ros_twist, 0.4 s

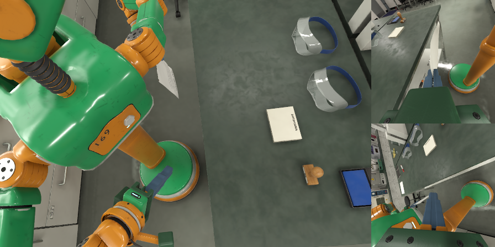R 274 4 1108, -18 69 -70, 17 -68 -71, 0. L -92 305 918, 74 -22 -64, -43 -88 -20, 2. Camera 407 18 1610, -33 19 -93, 75 64 -13

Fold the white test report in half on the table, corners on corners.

right_twist: {linear: {x: 0.001, y: 0.001, z: 0.082}, angular: {x: 0.00, y: 0.00, z: 0.00}}
right_gripper: {position: 0.000}
left_twist: {linear: {x: 0.001, y: 0.000, z: 0.082}, angular: {x: 0.00, y: 0.00, z: 0.00}}
left_gripper: {position: 0.000}
